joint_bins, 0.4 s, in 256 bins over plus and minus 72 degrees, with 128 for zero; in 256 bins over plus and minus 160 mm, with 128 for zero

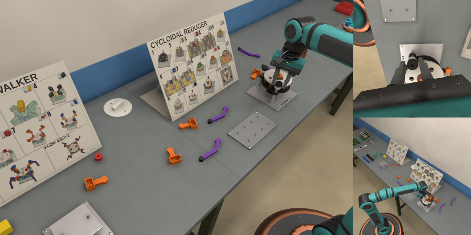R joints 2 -8 108 0 81 57, 569 -23 106, 0 0 -100, 86 51 -1, 32. Base. Camera -38 772 741, 63 -36 -69, -43 -90 7

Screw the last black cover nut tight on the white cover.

128 128 128 129 128 45 75 128 128 128
